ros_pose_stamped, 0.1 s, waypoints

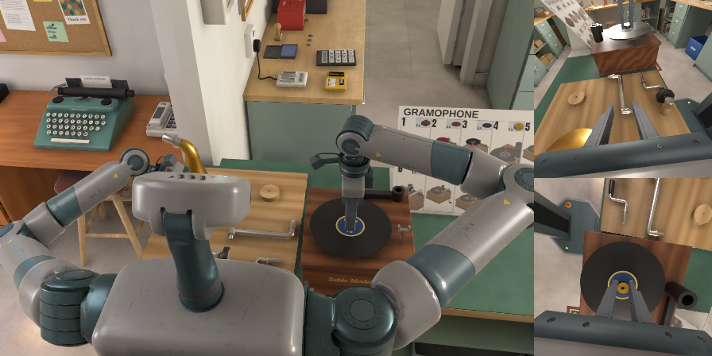R 498 -231 1009, 0 0 -100, 100 0 0, 25. L 564 119 945, -2 -77 -64, -100 2 0, 42. Base. Camera -389 -190 1940, 74 13 -66, 12 -99 -6
right_pose: {position: {x: 0.4984, y: -0.2310, z: 1.0088}, orientation: {x: 0.708, y: 0.706, z: 0.000, w: 0.003}}
right_gripper: {position: 0.0251}
left_pose: {position: {x: 0.5640, y: 0.1190, z: 0.9452}, orientation: {x: 0.634, y: -0.647, z: 0.296, w: 0.303}}
left_gripper: {position: 0.0421}
base: {forward: 0.0000, left: 0.0000, turn_left: 0.000}

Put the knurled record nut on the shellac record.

right_pose: {position: {x: 0.4969, y: -0.2326, z: 1.0083}, orientation: {x: 0.852, y: 0.523, z: 0.002, w: 0.003}}
right_gripper: {position: 0.0194}
left_pose: {position: {x: 0.5635, y: 0.1186, z: 0.9455}, orientation: {x: 0.636, y: -0.649, z: 0.293, w: 0.297}}
base: {forward: 0.0001, left: 0.0000, turn_left: 0.000}
